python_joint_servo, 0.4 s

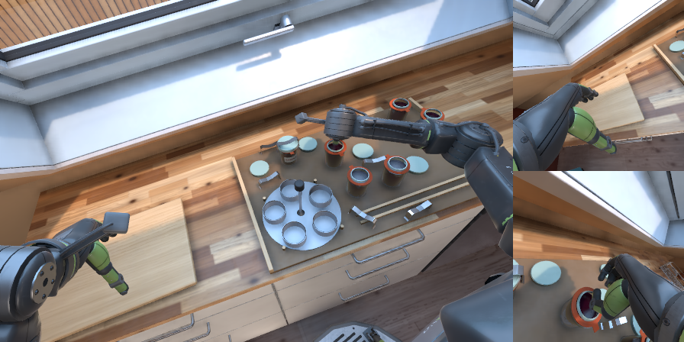R joints 75 41 -69 95 31 -108 92, 579 -310 104, 12 -14 -98, 56 -81 18, 8, tips 17 31 106, 18 63 108, 6 43 74, -10 41 63, -21 38 58. L joints 106 66 -66 104 83 -96 35, 463 337 306, 0 0 -100, -100 0 0, 96, tips 15 12 123, 21 -106 124, 4 -106 125, -13 -107 122, -28 -104 102. Torso joints 434. Base. Camera 149 156 720, 60 -23 -77, -53 -84 -16
right.servo_j([1.307, 0.724, -1.199, 1.652, 0.536, -1.892, 1.613])
right.gripper.move(0.008)
right.move_thumb(0.017, 0.031, 0.106)
right.move_index(0.018, 0.063, 0.108)
right.move_middle(0.006, 0.043, 0.074)
right.move_ring(-0.010, 0.041, 0.063)
right.move_little(-0.021, 0.038, 0.058)
left.servo_j([1.857, 1.161, -1.158, 1.810, 1.453, -1.683, 0.614])
left.gripper.move(0.096)
left.move_thumb(0.015, 0.012, 0.123)
left.move_index(0.021, -0.106, 0.124)
left.move_middle(0.004, -0.106, 0.125)
left.move_ring(-0.013, -0.107, 0.122)
left.move_little(-0.028, -0.104, 0.102)
torso.move(0.434)
base.move(0.000, 0.000, 0.000)

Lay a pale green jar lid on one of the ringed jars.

right.servo_j([1.404, 0.647, -1.197, 1.478, 0.620, -1.787, 1.436])
right.gripper.move(0.007)
right.move_ring(-0.010, 0.040, 0.065)
right.move_little(-0.021, 0.039, 0.059)
left.servo_j([1.859, 1.158, -1.157, 1.806, 1.454, -1.686, 0.612])
torso.move(0.433)
